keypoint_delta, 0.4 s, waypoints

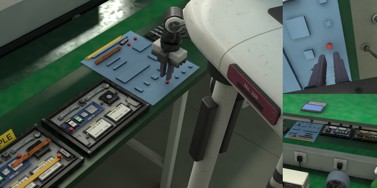R 158 996 1216, 0 100 1, 78 1 -63, 15. Base. Camera 1040, 5 67 74, 100 -7 0

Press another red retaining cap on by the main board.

R510502509500500499500499499 B499500500
